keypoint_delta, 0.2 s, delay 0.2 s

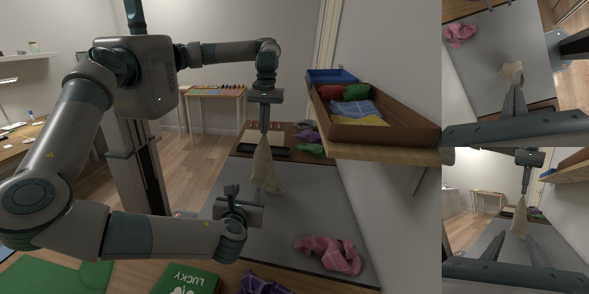R 62 441 539, 27 26 93, 96 0 -28, 56. L 159 342 793, 0 100 -1, -91 1 41, 2. Camera 1377, -2 46 89, 100 5 0

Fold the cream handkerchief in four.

R500500500500500500500500500 L479434485503500497496500505
